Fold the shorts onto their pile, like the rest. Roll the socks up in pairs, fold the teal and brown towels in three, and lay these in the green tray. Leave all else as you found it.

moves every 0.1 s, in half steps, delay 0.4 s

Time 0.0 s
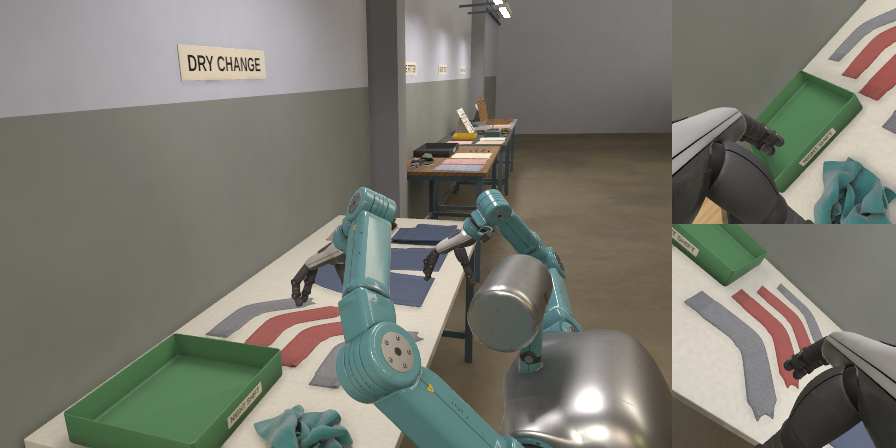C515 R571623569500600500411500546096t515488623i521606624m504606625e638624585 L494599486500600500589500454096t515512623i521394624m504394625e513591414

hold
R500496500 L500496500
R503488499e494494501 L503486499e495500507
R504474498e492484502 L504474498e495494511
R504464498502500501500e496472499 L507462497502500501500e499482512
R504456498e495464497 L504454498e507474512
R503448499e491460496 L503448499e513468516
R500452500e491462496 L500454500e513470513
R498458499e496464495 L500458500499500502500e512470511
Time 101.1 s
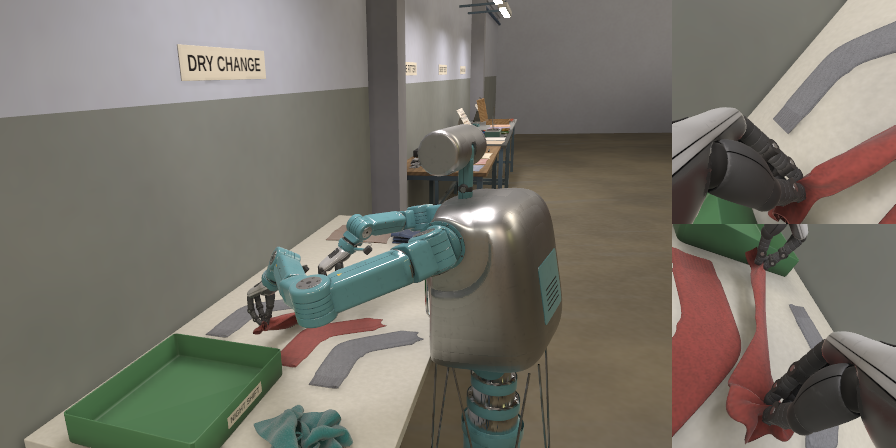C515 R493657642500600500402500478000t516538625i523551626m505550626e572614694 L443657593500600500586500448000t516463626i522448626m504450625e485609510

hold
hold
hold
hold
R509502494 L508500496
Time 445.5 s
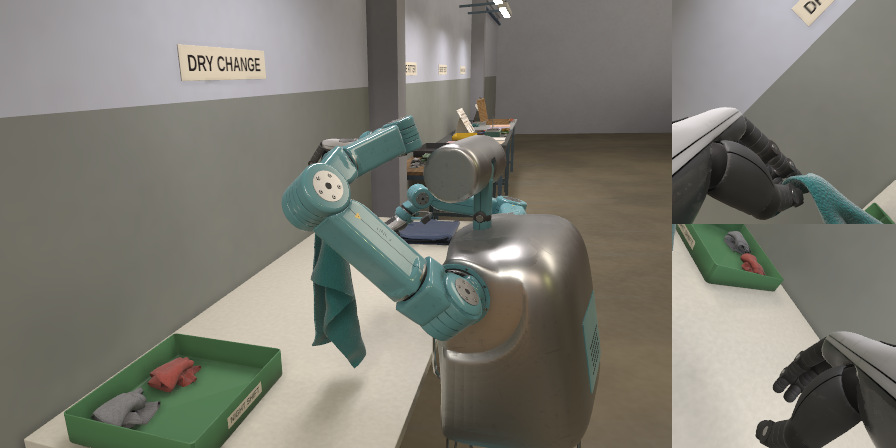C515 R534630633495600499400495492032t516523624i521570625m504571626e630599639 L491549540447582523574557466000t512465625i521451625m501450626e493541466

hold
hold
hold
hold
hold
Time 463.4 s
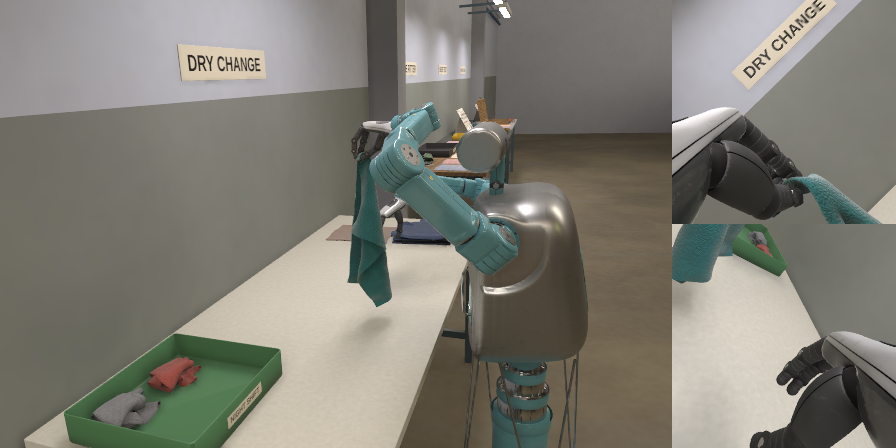C515 R544633704495600498408495462054t515512624i521581625m504581625e637601727 L518546622449582527571558460000t512465624i521451625m501450626e533542534

R491504492500492500500 L494504520499526497500
R492504490500492500500 L494502520499528497500
R492504490500490500500 L492502519498526499500
R490506490500490500500 L494502520498526499500
R490506490500492500500 L494504523498528499500
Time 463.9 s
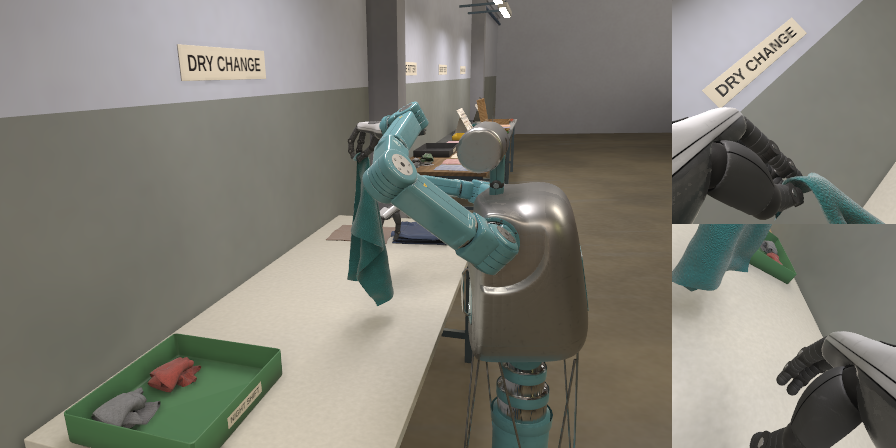C515 R543634702495600497411495454054t515512624i521581625m504581625e634602727 L516547628459583537561555444000t512465625i521450625m501450626e529548531

R491506489500494500500 L494504523497528498500
R489508488500494500500 L494502523497528498500
R489508488500494500500 L493502524497528498500
R489510485500496500500 L493504524497528498500
R487510484500496500500 L496504524497528498500
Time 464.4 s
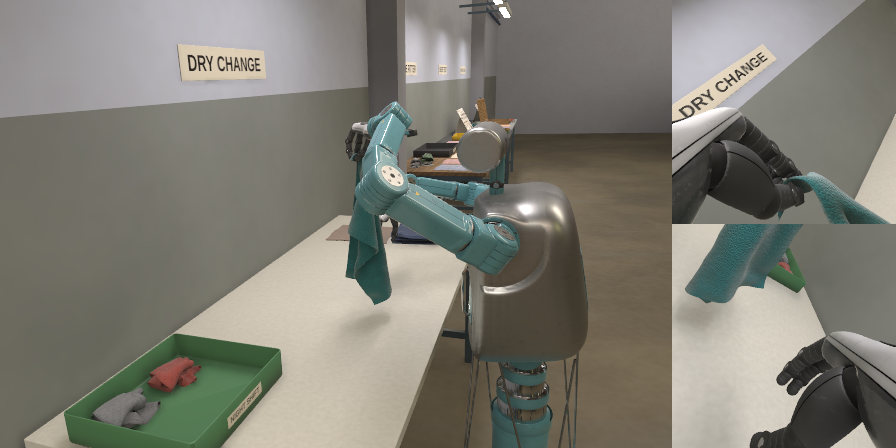C515 R540635699496600497415495447054t515512624i521581625m504581625e630604727 L515548634470585544546553429000t513465625i521450625m501450626e525554532

R486510481500494500500 L495504521497528501500
R486510481500494500500 L495504521497528501500
R486510481500494500500 L495504518497528498500e494516527
R488510482500494500500 L496506517497528498500e495512528
R492506490 L496504509498518499500
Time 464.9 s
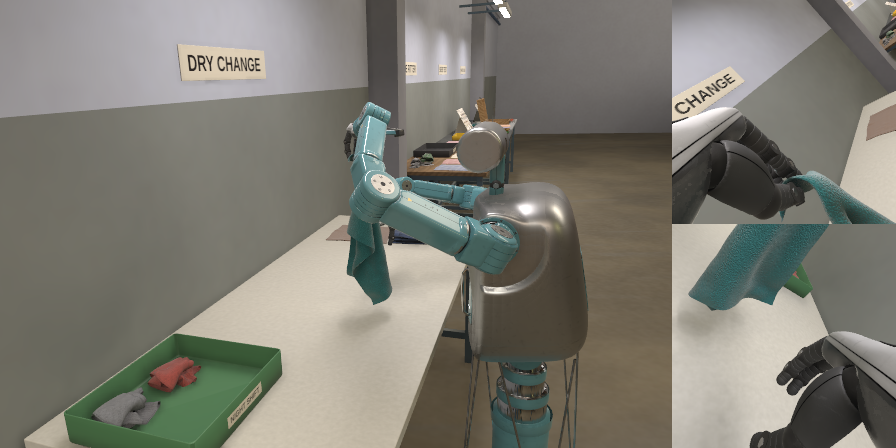C515 R537637696496600497418495443054t515512624i521581625m504581625e625606727 L514549641484587547527550418000t514465625i521450626m501450626e521559537

R496500495
hold
R500500500
hold
hold
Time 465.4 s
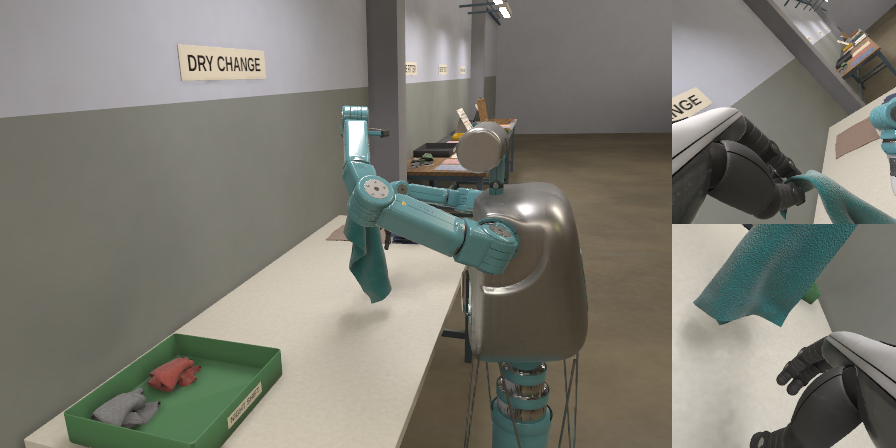C515 R534640691496600497421495439054t515512624i521581625m504581625e621609726 L513550645496588547508547412000t514465625i521450626m502450626e519563544

hold
R501500503
hold
hold
hold
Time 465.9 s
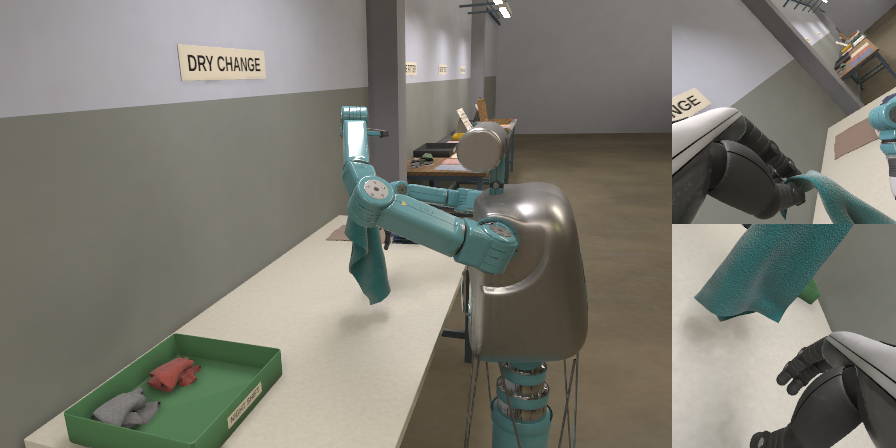C515 R534640691496600497421495439054t515512624i521581625m504581625e621609726 L513550645496588547508547412000t514465625i521450626m502450626e519563544

hold
hold
hold
R494504491499496502500 L498502503497512501500
R489506480501494503500 L495506507494522501500
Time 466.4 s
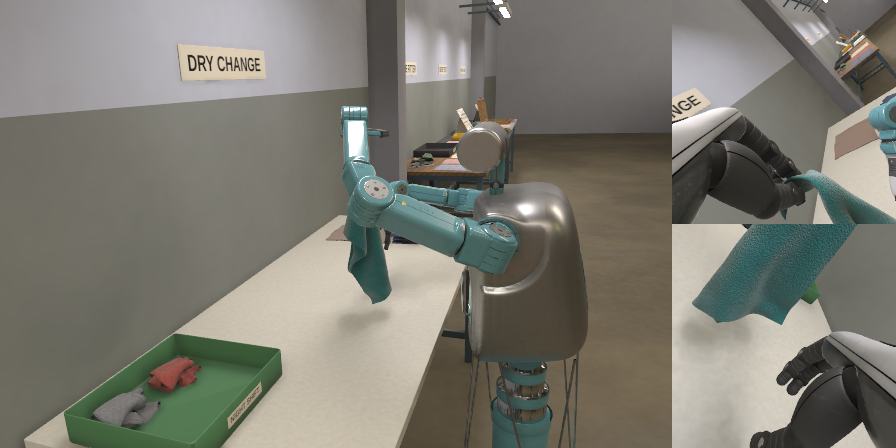C515 R534640691496600497421495439054t515512624i521581625m504581625e621609726 L513550645496588547508547412000t514465625i521450626m502450626e519563544

R486510478500494500500 L493510503493522500500
R486508478500494500500 L491516492494516498500
R488508479500494500500 L487524477493510500500
R488506479500494500500 L480532462493506500500
R486506481500494500500 L477540448493506500500
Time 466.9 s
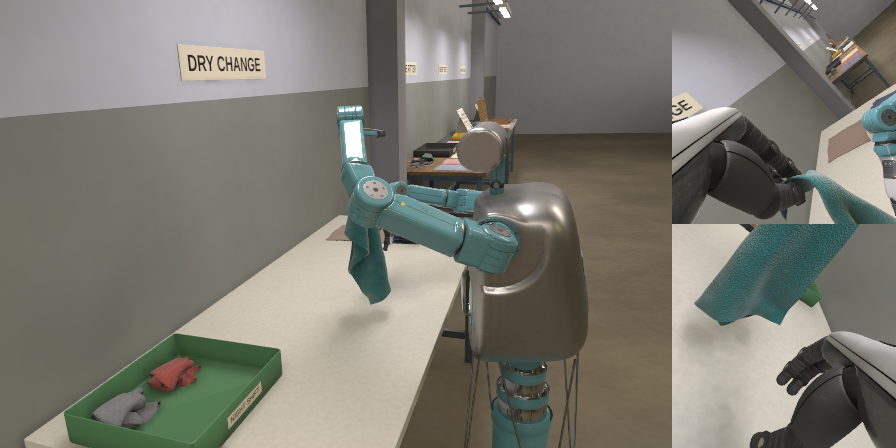C515 R533640690496600496422494438054t515512624i521581625m504581625e619609725 L513551645498589546503546411000t514465625i521450626m502451626e519564547

R486506481 L476548440493506500500
R488506482500496500500 L474550436493506500500
R489504480500496500500 L474550436492506502500e492530451
R489504480500496500500 L474548439492506502500e496524453
R489506480500496500500 L478548444493506500500
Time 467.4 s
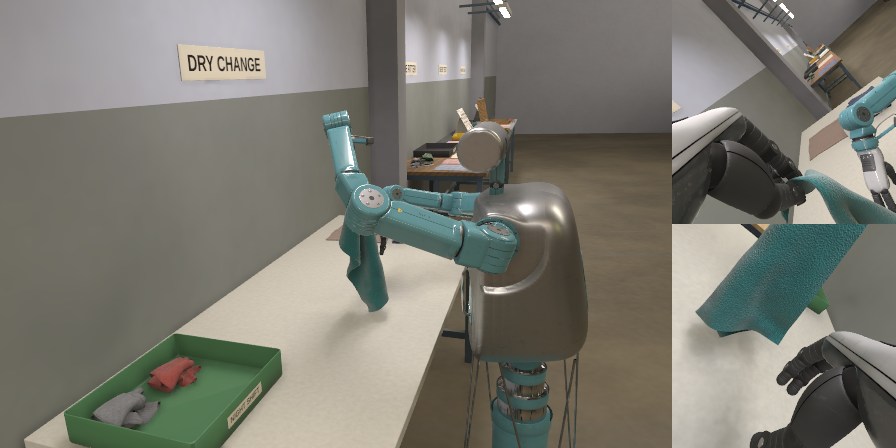C515 R529643684496600496426494433054t515512624i521581625m504581625e614612724 L509558638503592540492540409000t514465625i521450626m502451626e517569544

R488506482500496500500 L479546449493504500500
R488504482500496500500 L478542454493500500500
R490504483500496500500 L482540456493498500500
R490504483 L482542456496496499500
R488504482502496501500 L482540456494496501500
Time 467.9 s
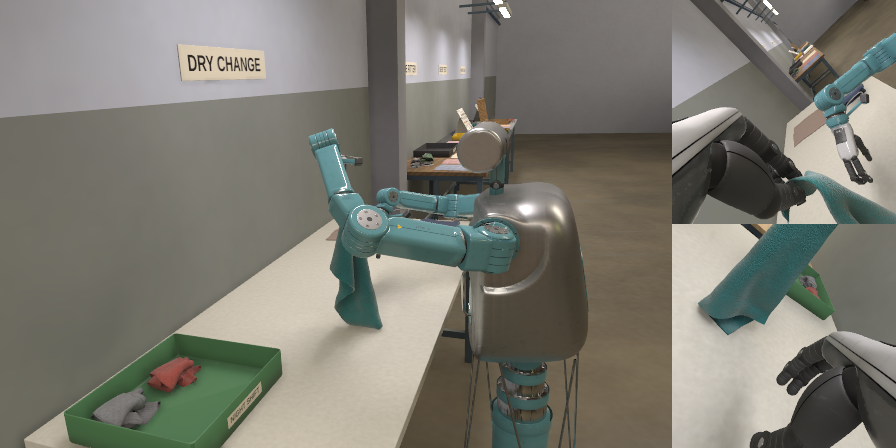C515 R526644679496600496428495430054t515512624i521581625m504581625e609613722 L502572621504594534487534407000t515465625i521450626m502451626e515578531

R489504480 L482540456493498500500
R491504482499496502500e486498495 L484540460493498500500
R491504484499496502500 L484540460496496499500e509516465
R491502484500496500500 L486538461496496499500e511514466
R490502483 L486536461494498501500e510516471
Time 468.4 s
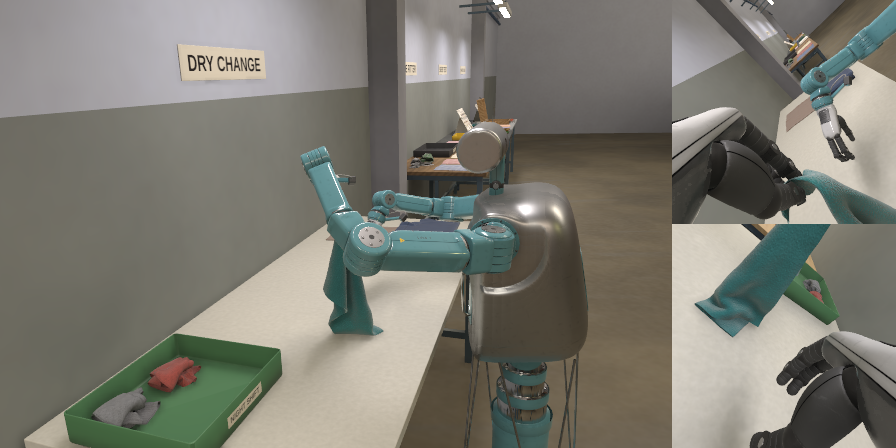C515 R523645675496600496430495429054t515512624i521581625m504581625e604615720 L497582610504595530488530405000t515465625i521450626m502451626e515585521

R490504483500496500500 L486538464494498501500e510516471
R491504484 L483538464494498501500e512516472
R491502484500496500500 L485536465496498499500e511512474
R493500485 L488534468496498499500
R492502487500498500500 L487536469496498499500
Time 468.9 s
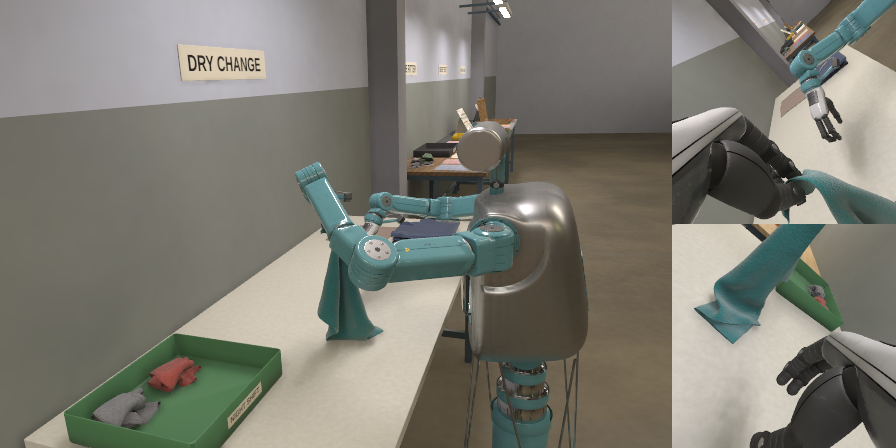C515 R520646670496600496433495426054t515512624i521581625m504581625e601614718 L493593598502597525491525404000t515465625i521450626m502451626e518590512

R490500486500498500500 L487532469494498501500
R493502485500498500500 L489530470
R495502487500496500500 L490530472497498501500
R493502488 L489530473496498499500
R493502488500498500500 L488528475496498499500
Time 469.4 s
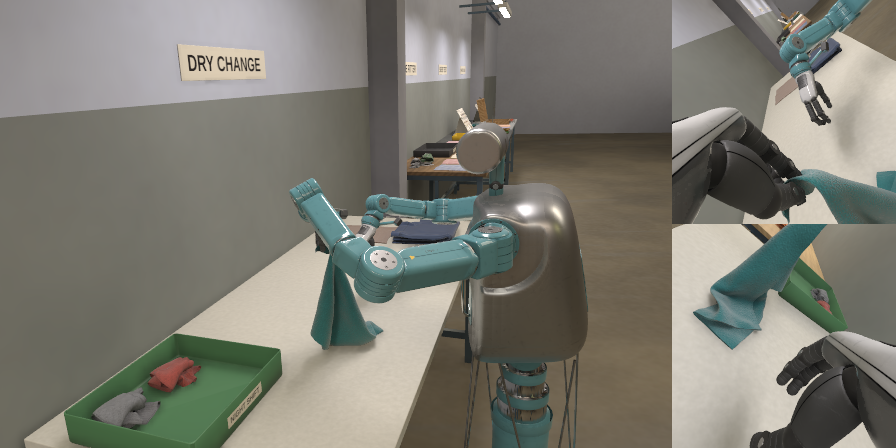C515 R518647666496600496435494424054t515512624i521581625m504581625e597616716 L489603589502598521493521403000t514465625i521450626m502451626e521594505

R495502489500498500500 L490526476497498501500
R495500489 L492522480497498501500
L496514488
R498500499
L500500500
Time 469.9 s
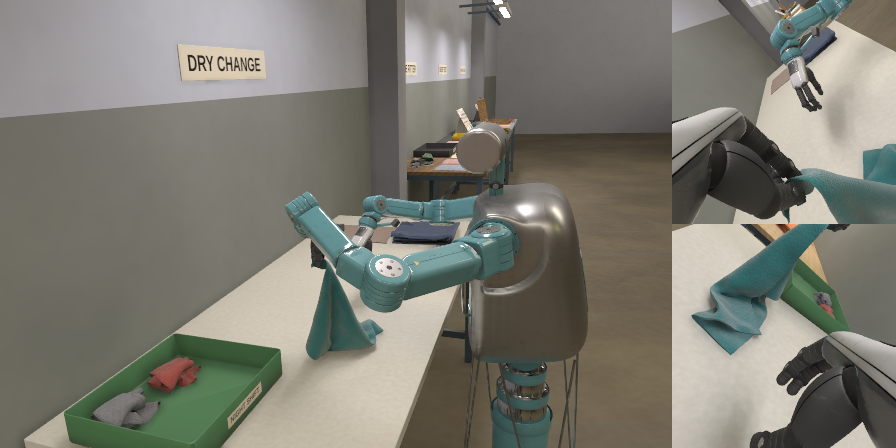C515 R516647662496600496437495422054t515512624i521581625m504581625e594616714 L486611582501598518495518402000t514465625i521450625m502451626e523597501

hold
hold
hold
hold
hold
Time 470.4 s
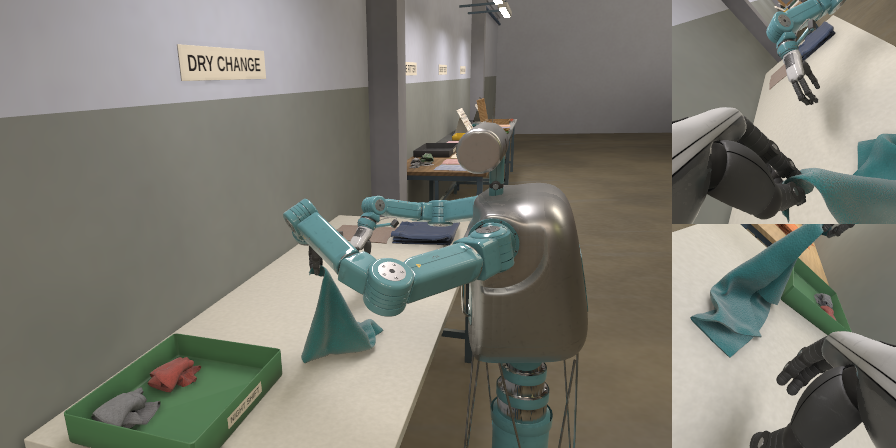C515 R515647661496600496438495422054t515512624i521581625m504581625e593616714 L484614579501599517495517402000t514465625i521450625m502451626e524598499

hold
hold
hold
L498518489
L495538475497500501500
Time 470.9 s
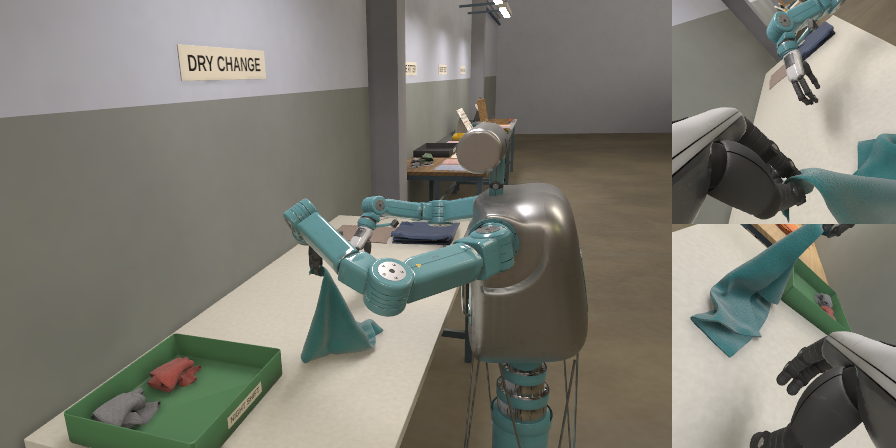C515 R515647661496600496438495422054t515512624i521581625m504581625e593616714 L484614579501599517495517402000t514465625i521450625m502451626e524598499

L493550464497502501500
L493556461497502501500
L493562457494502501500
L491566453493502500500
L491570450494502501500e520510478
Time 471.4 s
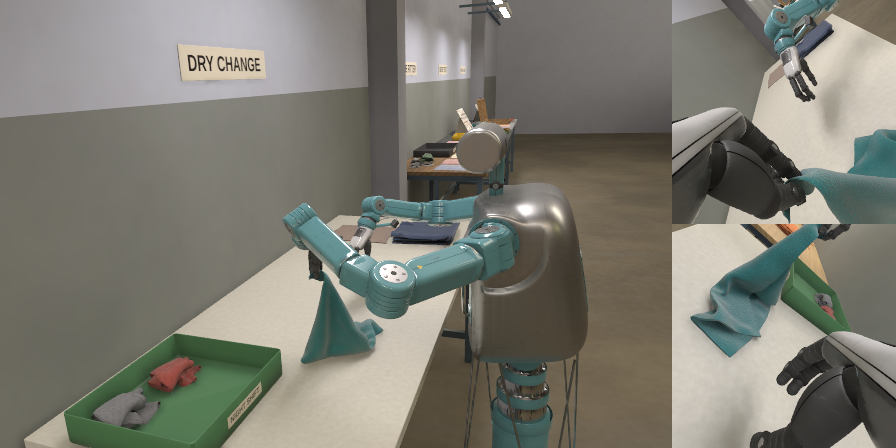C515 R515647661496600496438495422054t515512624i521581625m504581625e593616714 L484618576501599516495516401000t514465625i521450625m502451626e526599497

L492572448496502499500e519508479
L493572447494504501500
L492574448494504501500
L492572448494502501500
L492568451496502499500
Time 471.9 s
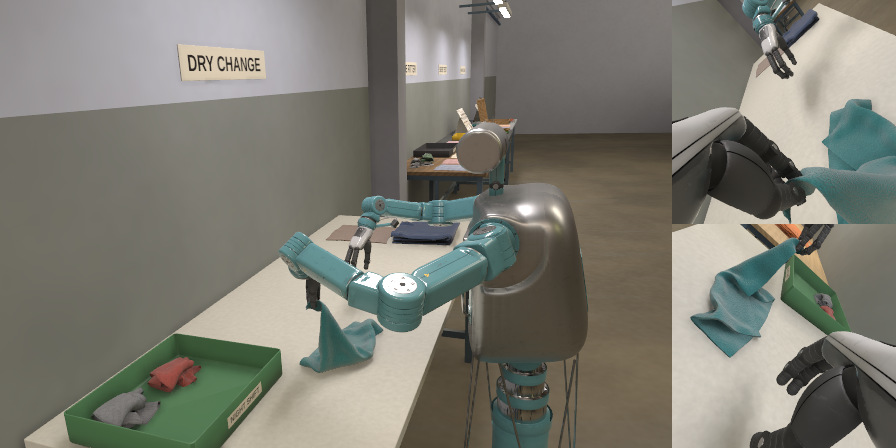C515 R515647661496600496438494422054t515512624i521581625m504581625e593616714 L482635565500599512493512401000t514465625i521450625m502451626e531604491

L493562454496502499500
L493558457494502501500
L496550461494502501500
L495542468
L498524482497502501500
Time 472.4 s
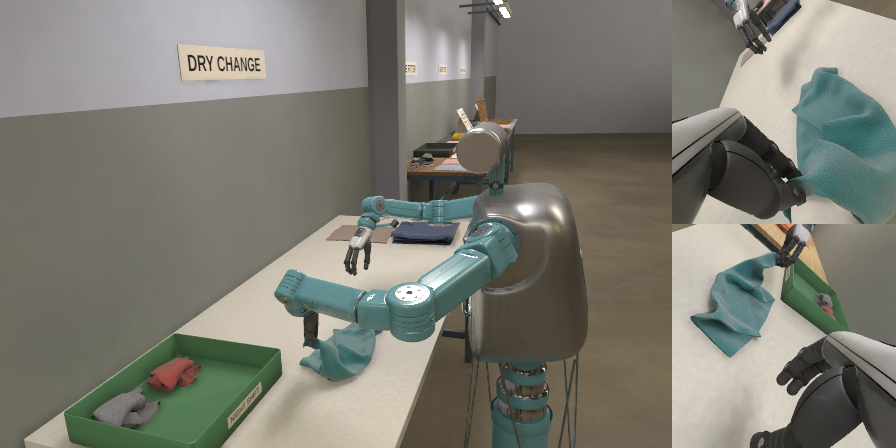C515 R515647661496600496438495422054t515512624i521581625m504581625e593616714 L480652552500600508491508401000t515466625i521450625m502451626e535607488

L499508494
hold
hold
hold
hold
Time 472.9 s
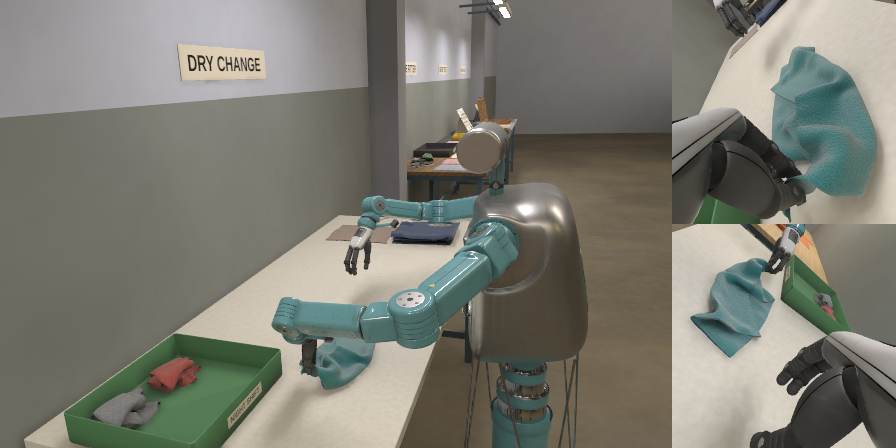C515 R515647661496600496438495422054t515512624i521581625m504581625e593616714 L478666541501600505489505401000t515466625i521450625m502451626e536610487

Lt504471488i498518491m503507495
L500500500t502485494i500504497m502498497
Lt501502499i500488501m501488500
Lt500509500i499485501m501485500
Lt500511500i499483500m501485500
Li500490499m501491500
Lt500503500i500497499m500497500
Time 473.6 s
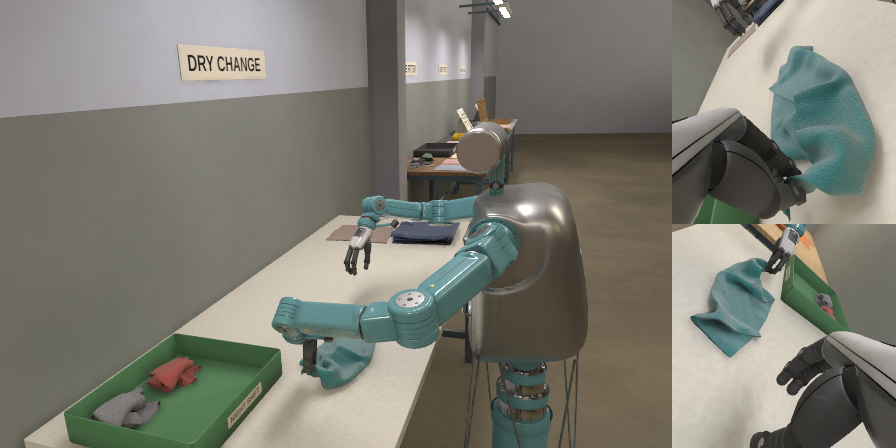C515 R515647661496600496438495422054t515512624i521581625m504581625e593616714 L478666541500600505489505401001t515465625i522449626m503449625e536610487

hold
hold
hold
hold
hold
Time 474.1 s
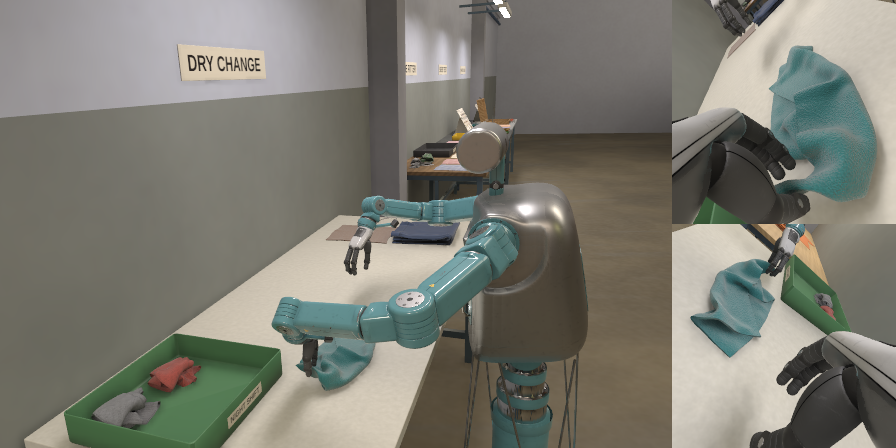C515 R515647661496600496438495422054t515512624i521581625m504581625e593616714 L478666541500600505489505401027t515474624i521432625m504432625e536610487

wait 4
L494482501t500506500i500494500m500494500
L491466503t500511500i500489500m500488500
L488456504503500499500t500516500i500484500m500484500
L488456504t500518500i500483500m500483500
L488458504t500514500i500487500m500487500
L490464508500502500500t500508500
L494470515498508499500e484488516
L497474525498514499500e481488521
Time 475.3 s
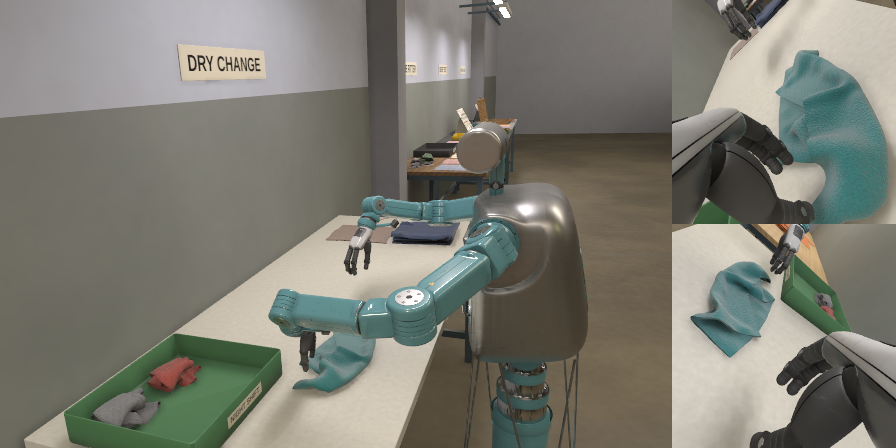C515 R515647661496600496438495422054t515512624i521581625m504581625e593616714 L477660542500600505489505401047t515484624i521422625m504421625e535609488

L503474541499516502500
L509478554499516502500
L515480566500516500500
L520480574500516500500
L522484581500516500500
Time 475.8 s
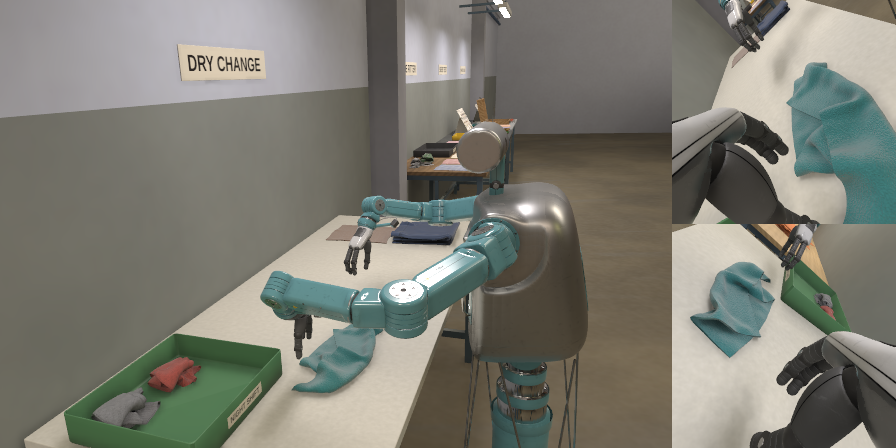C515 R515647661496600496438495422054t515512624i521581625m504581625e593616714 L475652544501600505485505401074t515498624i521409625m504409625e531606492

L523488579498518499500
L524494575498518499500
L526498571500516500500
L530504574499514502500e482500536
L532506578499514502500
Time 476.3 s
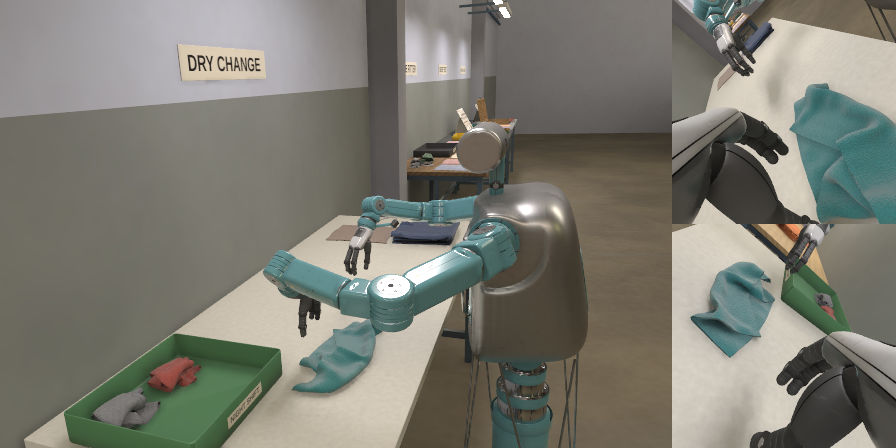C515 R515647661496600496438495422054t515512624i521581625m504581625e593616714 L478646561501600505470505405074t515498624i521409625m504408625e525607500

L533508579500514500500
L535514580500514500500
L533516576499514502500
L532518570500514500500
L527520560500514500500
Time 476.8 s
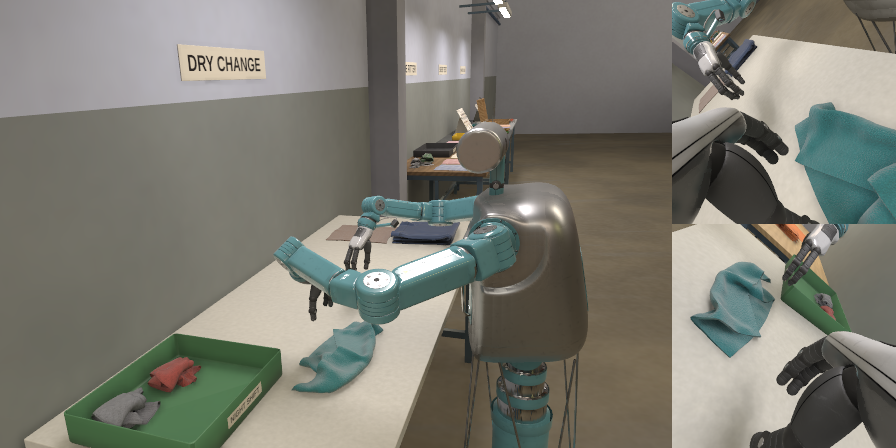C515 R515647661496600496438495422054t515512624i521581625m504581625e593616714 L486645583501600502455503411074t515498624i521409625m504408625e519608511

L524522550500512500500e493506539
L516522537501512503500
L512524525501512503500
L508528513500508500500
L502532504500504500500
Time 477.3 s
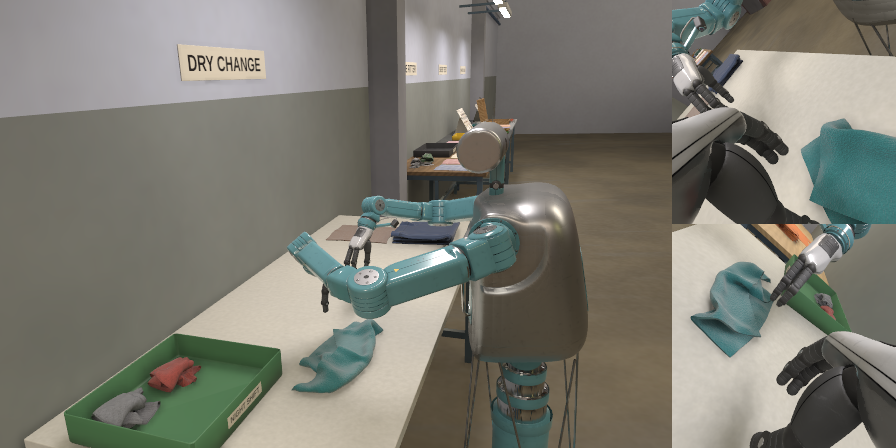C515 R515647661496600496438495422054t515512624i521581625m504581625e593616714 L495650602502600502444502417074t515498624i521409625m504408625e516611525

L499538502
L500544500
L500546500
L500542500
L500526500
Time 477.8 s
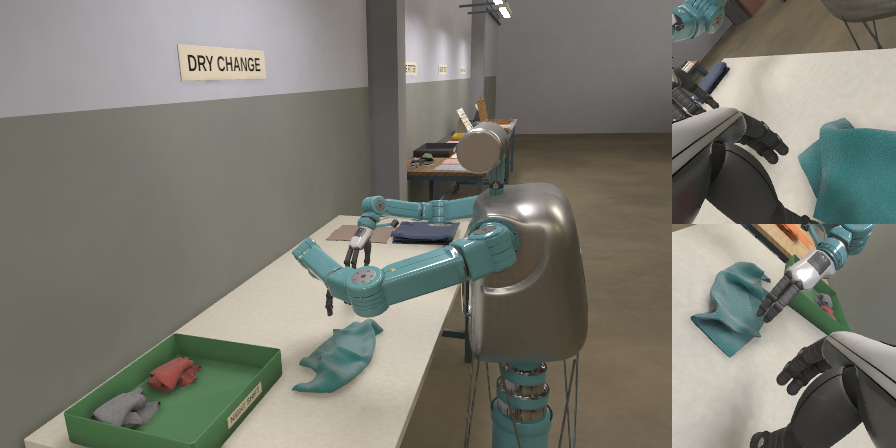C515 R515647661496600496438495422054t515512624i521581625m504581625e593616714 L498657608501600501437502422074t515498624i521409625m504408625e516614531

hold
hold
hold
L500508500
L500518500
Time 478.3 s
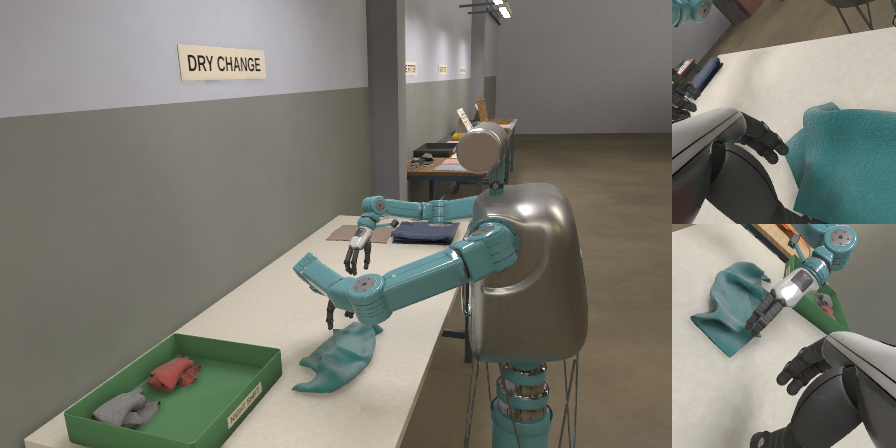C515 R515647661496600496438495422054t515512624i521581625m504581625e593616714 L498667608501600501437501422074t515498624i521409625m504408625e517618532

L500526500
L500526500
L500526500498500499500
L500522500
L500512500
hold
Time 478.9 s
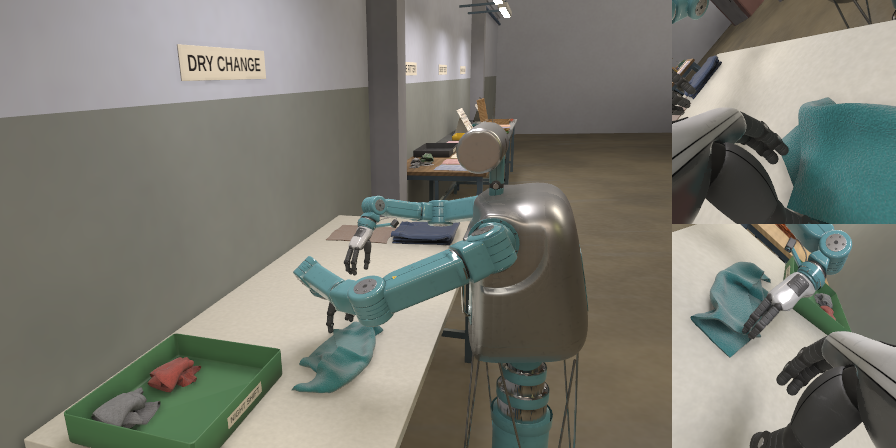C515 R515647661496600496438495422054t515512624i521581625m504581625e593616714 L498670608501600502437502422074t515498624i521409625m504408625e517620532

hold
L500500500t500497500i500503500m500503500
L500500500499500502500t500495500i500505500m500505500
Lt500495500i500505500m500505500
L500500500t500495500i500505500m500505500
Lt500495500i500505500m500505500
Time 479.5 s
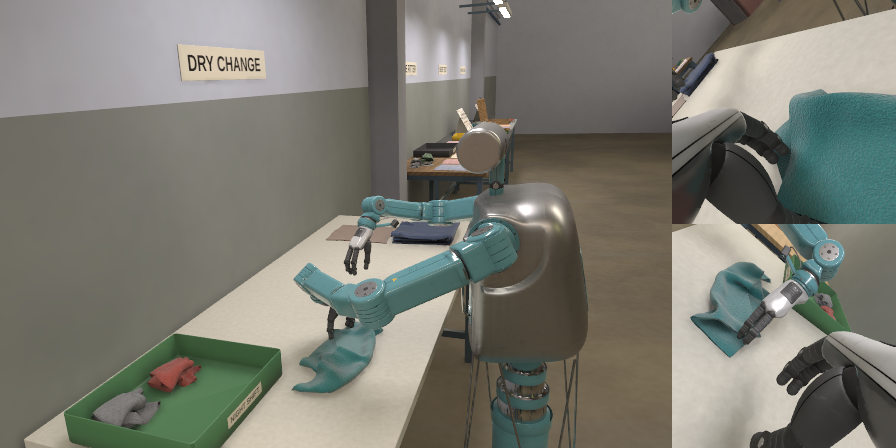C515 R515647661496600496438495422054t515512624i521581625m504581625e593616714 L498675608501600501437501422074t515498624i521409625m504408625e518622533

Lt500495500i500505500m500505500
Lt500495500i500505500m500505500
Lt500496500i500505500m500505500
Lt500496500i500505500m500505500
Lt500496500i500505500m500505500
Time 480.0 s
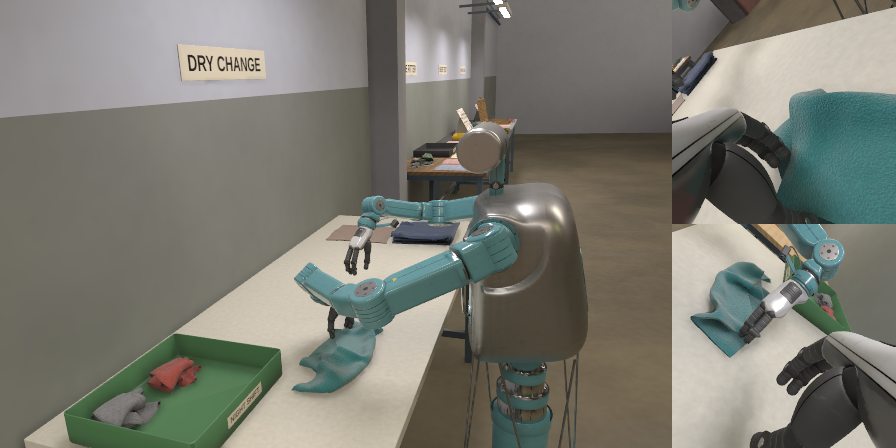C515 R515647661496600496438495422054t515512624i521581625m504581625e593616714 L498675608500600500437500422060t515491624i521416625m504416625e518622533

Lt500496500i500505500m500505500
Lt500496500i500505500m500505500
Lt500496500i500505500m500505500
Lt500496500i500505500m500505500
Lt500496500i500505500m500505500
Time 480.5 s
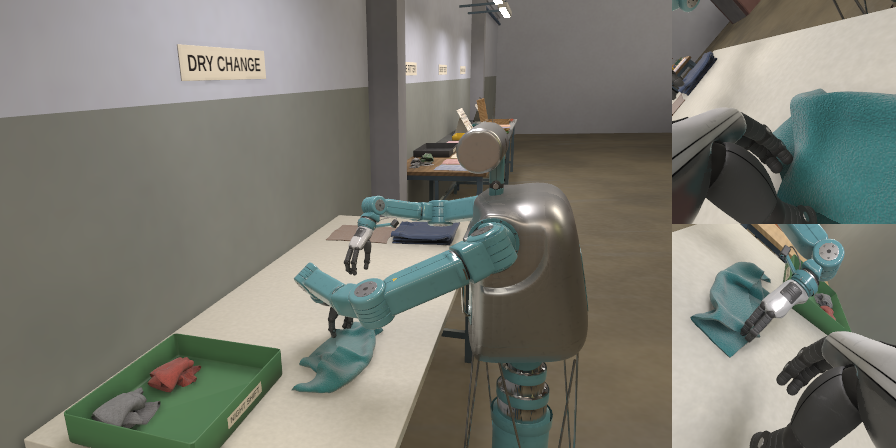C515 R515647661496600496438495422054t515512624i521581625m504581625e593616714 L498675608500600500437500422047t515485624i521424625m504423625e518622533

Lt500495500i500505500m500505500
Lt500495500i500505500m500505500
Lt500495500i500505500m500505500
Lt500495500i500505500m500505500
Lt500495500i500506500m500505500
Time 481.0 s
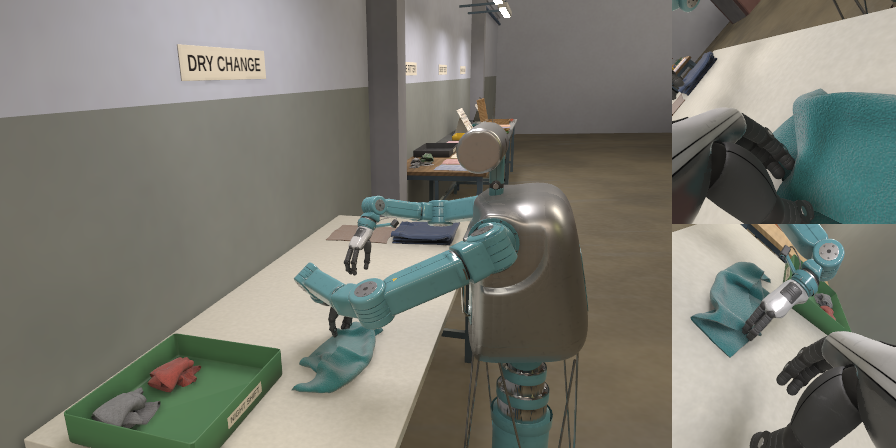C515 R515647661496600496438495422054t515512624i521581625m504581625e593616714 L498675608500600500437500422034t515480624i521431625m504431625e518622533

Lt500494500i500506500m500505500
Lt500494500i500506500m500505500
Lt500494500i500506500m500505500
Lt500494500i500506500m500506500
Lt500493499i500507499m500506499
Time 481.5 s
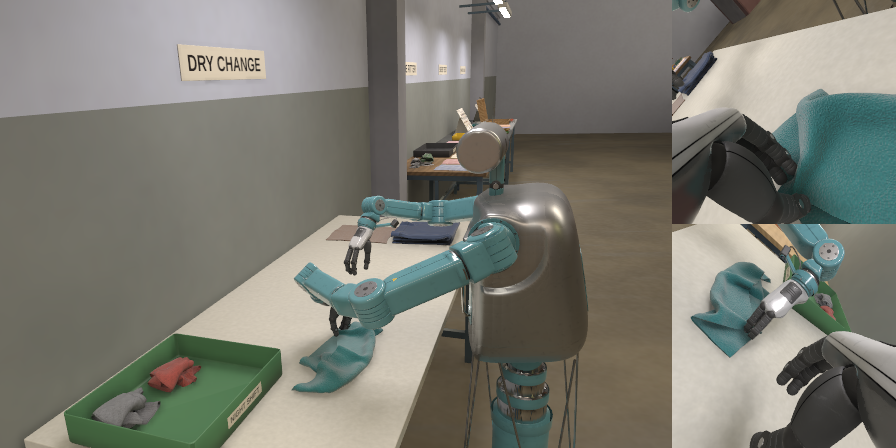C515 R515647661496600496438495422054t515512624i521581625m504581625e593616714 L498675608500600500437500422021t515474625i521438626m504438625e518622533

Lt500493499i500507498m500506499
Lt500493500m500506500
Lt500497500i500505499
Lt500491497i499506498m500503498
Lt502479492i498514494m501507495
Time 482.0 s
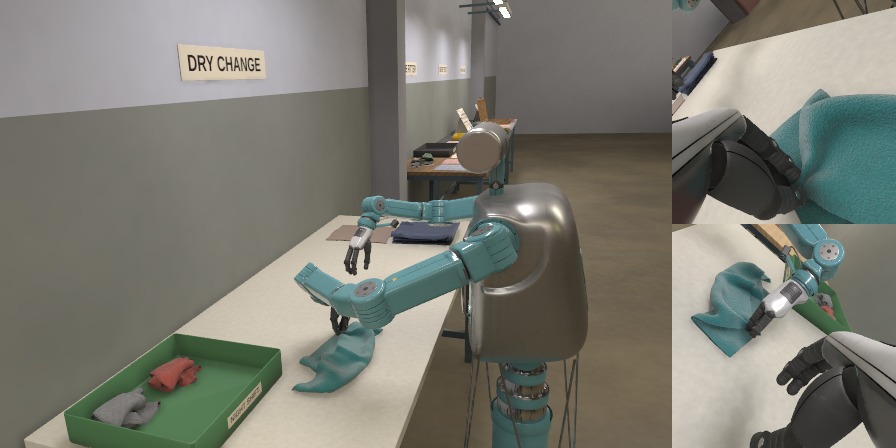C515 R515647661496600496438495422054t515512624i521581625m504581625e593616714 L498675608500600500437500422006t515467625i521446626m504446626e518622533

Lt503468487i497520491m501510494
Lt504467486i498521490
hold
Lt503467485m501508495
Lt503466485
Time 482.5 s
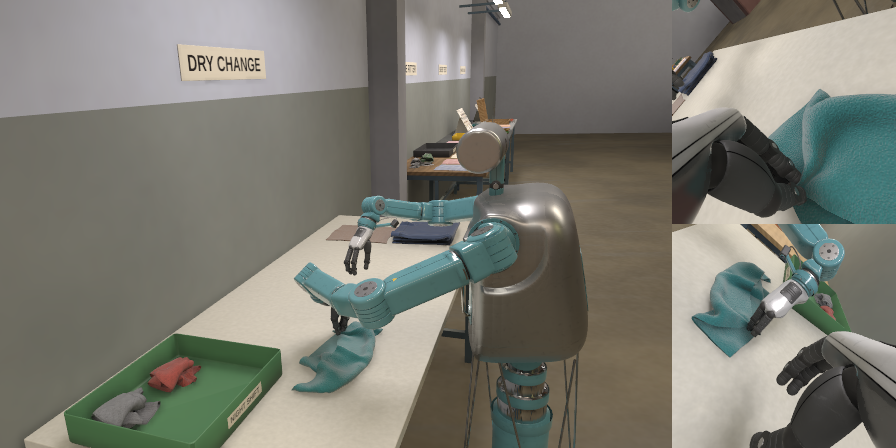C515 R515647661496600496438495422054t515512624i521581625m504581625e593616714 L498675608500600500437500422000t515465625i520450625m504450625e518622533

hold
L500498500m502505498
L498482499e496486495
L498464496m501506497e494478491
L497452493503498499500e495478487
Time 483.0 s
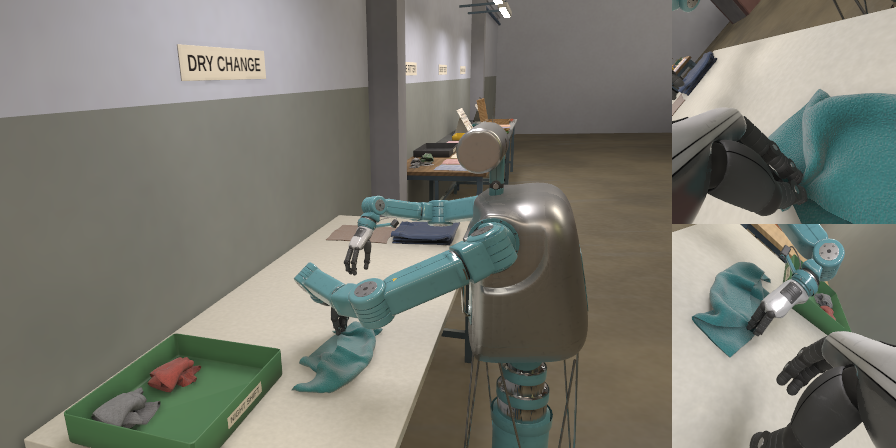C515 R515647661496600496438495422054t515512624i521581625m504581625e593616714 L498675608500600500437500422000t516465625i522451625m503456623e518622533

L498446492504494498500e496480481
L497446483502486497500e498480467
L495448475502480497500
L494454469505478496500
L496464471504482498500
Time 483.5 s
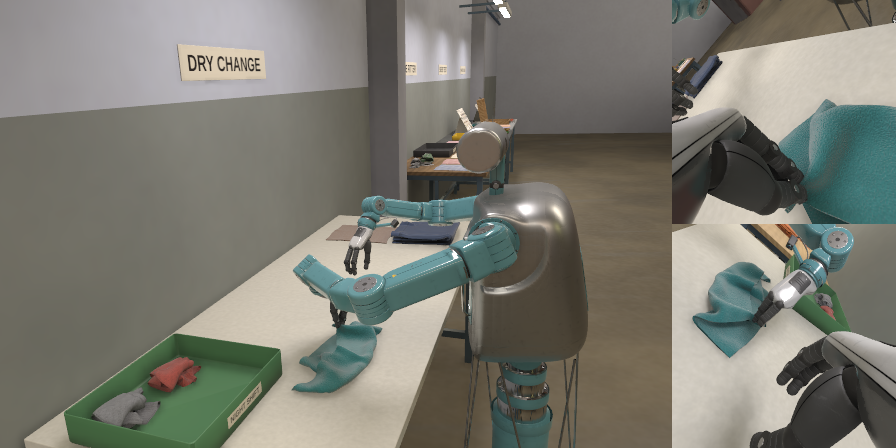C515 R515647661496600496438495422054t515512624i521581625m504581625e593616714 L497668608500600501437501422000t516465626i522451625m506456623e517618531

L496482481501490498500i496520490
L497494493
hold
hold
hold
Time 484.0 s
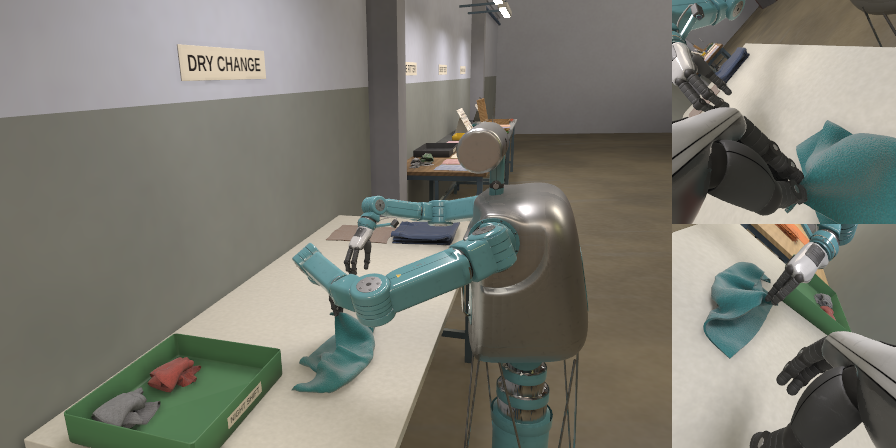C515 R515647661496600496438494422054t515512624i521581625m504581625e593616714 L496655601502600505451505413000t516465626i522451625m506456624e518614520

hold
hold
R500504486t500504500i500497500m500497500 L499500497500494500500
R500508471t500506500i500495500m500495500 L499500494500490500500
R502512462i500495500m500495500 L498500489500486500500
R499514458500502500500t500504500i500496500m500496500 L498500489503484499500
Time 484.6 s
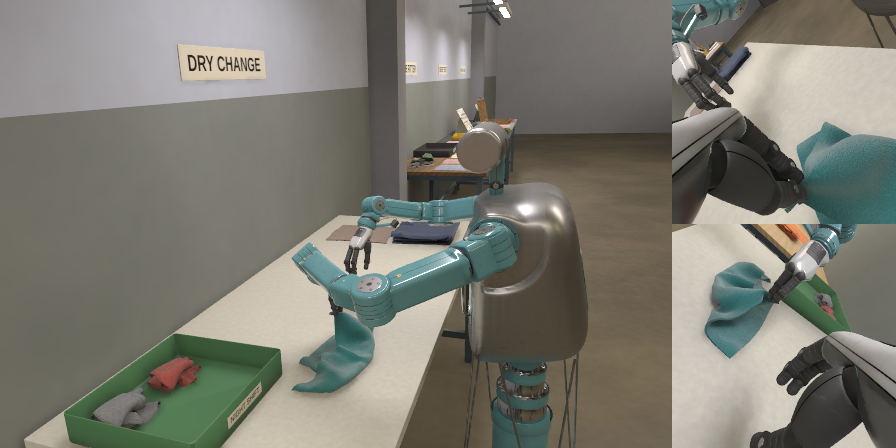C515 R515647661496600496438495422054t515512624i521581625m504581625e593616714 L496655600503600504452505413000t516465626i522451625m506455624e518614520

R499518456t500506499i500496499m500498499 L500500490501482498500
R500520451501502498500t499500500i500498500m500499500 L498500489500482500500
R498520450t500504500i500497500m500498500 L498500489500480500500
R497522447500502500500t501511498i500492499m500495499 L498500489500480500500
R496526446500502500500t500499500i500501500m501500500 L498500489500480500500
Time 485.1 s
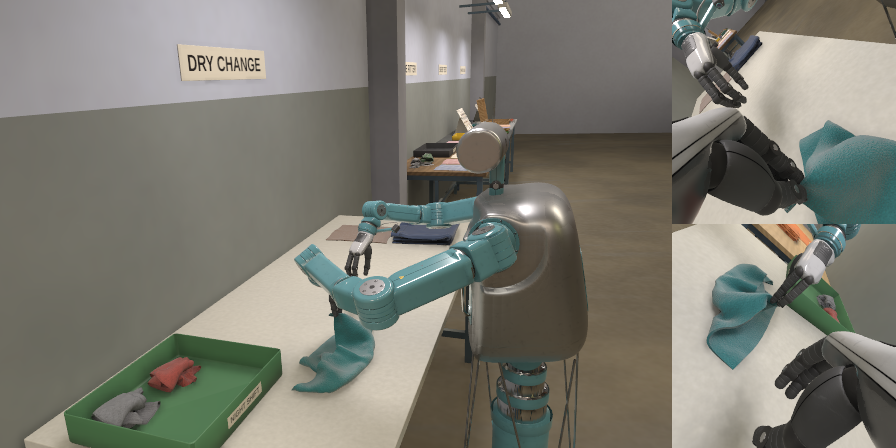C515 R515649654496600496437495422043t516518624i521576625m504575625e590618712 L496655599502600505460506408000t516465626i522451625m506455624e519614516

R495526448501502498500 L500500490500478500500
R492528444501502498500m500503501 L500500490500478500500
R492528441500504500500 L500500490500478500500
R490528440 L498502492500478500500
R488528443499504502500e476512464 L500502493500480500500e508490481
